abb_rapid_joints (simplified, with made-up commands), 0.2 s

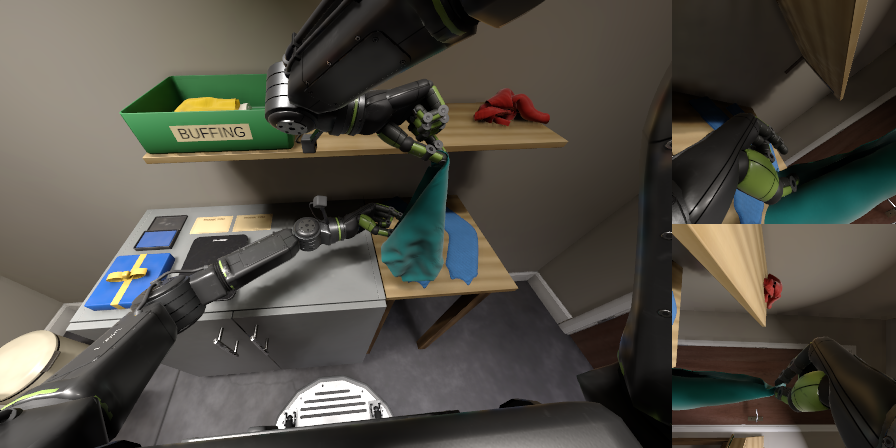R joints 148 -10 -143 94 113 -115 82, 393 -185 1197, -47 -73 -50, 69 -65 31, 0, tips 12 41 125, 17 53 126, 6 45 63, -10 43 56, -22 42 51. L joints 50 15 -71 82 137 -21 3, 445 -187 974, -47 -88 -3, -88 47 0, 16, tips 14 -25 124, 15 -69 125, 6 -43 74, -10 -40 66, -22 -39 59. Torso joints 412. Base. Camera 102 -6 1379, 66 -5 -75, -8 -100 0
T_ROB_R: MoveAbsJ [148.2,-10.2,-143.1,93.7,113.0,-114.7,81.6], v10, fine, tool0;
T_ROB_R: g_MoveTo 0.0;
T_ROB_R: Set_thumb [11.8,41.2,124.6];
T_ROB_R: Set_index [17.4,52.8,126.0];
T_ROB_R: Set_middle [6.3,44.8,62.7];
T_ROB_R: Set_ring [-10.0,42.6,55.9];
T_ROB_R: Set_little [-21.9,42.0,50.7];
T_ROB_L: MoveAbsJ [50.3,14.5,-71.1,81.6,137.0,-20.7,2.8], v10, fine, tool0;
T_ROB_L: g_MoveTo 16.3;
T_ROB_L: Set_thumb [14.4,-24.8,123.9];
T_ROB_L: Set_index [15.1,-69.1,125.1];
T_ROB_L: Set_middle [6.3,-43.2,74.3];
T_ROB_L: Set_ring [-9.6,-40.3,66.1];
T_ROB_L: Set_little [-21.7,-38.9,59.5];
Set_torso [412.0];
Set_base [0.0,0.0,0.0];

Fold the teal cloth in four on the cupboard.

T_ROB_R: Set_thumb [15.9,55.1,119.9];
T_ROB_R: Set_index [18.7,38.1,120.5];
T_ROB_R: Set_middle [6.3,44.6,63.0];
T_ROB_R: Set_ring [-10.4,42.6,55.8];
T_ROB_R: Set_little [-21.2,41.1,51.4];
T_ROB_L: MoveAbsJ [48.3,13.5,-69.4,80.1,137.3,-22.1,1.0], v40, fine, tool0;
T_ROB_L: g_MoveTo 16.5;
T_ROB_L: Set_thumb [14.7,-25.3,123.9];
T_ROB_L: Set_index [15.0,-69.3,125.1];
T_ROB_L: Set_middle [6.2,-43.2,73.6];
T_ROB_L: Set_ring [-9.6,-40.3,66.2];
T_ROB_L: Set_little [-21.5,-38.9,59.1];
Set_base [0.0,0.1,0.0];
